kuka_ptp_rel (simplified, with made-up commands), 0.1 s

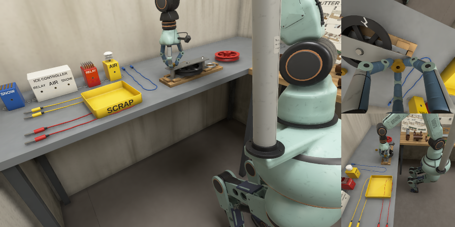R joints -25 16 96 -5 57 -61, 439 199 888, 0 1 -100, 3 100 0, 25, tips 0 -20 145, 17 11 145, -18 10 145. Torso joints 135. Base. Camera -373 559 1180, 78 -32 -53, -42 -90 -8

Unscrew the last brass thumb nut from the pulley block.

PTP_REL {A1 0.09, A2 -0.02, A3 0.01, A4 0.20, A5 -0.01, A6 -12.18}
GRIP(10.0)
